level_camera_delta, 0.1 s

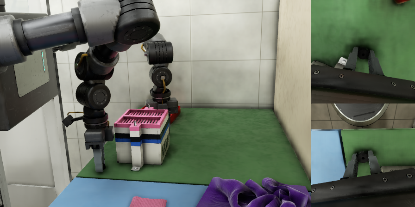R -178 404 825, 0 100 0, -1 0 100, 25. L 8 403 1075, 0 100 0, 100 0 9, 26. Base. Camera 419, -1 27 96, 100 5 0

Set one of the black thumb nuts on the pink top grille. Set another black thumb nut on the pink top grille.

R500491499500503500476 L500491500500500500474 B500500500
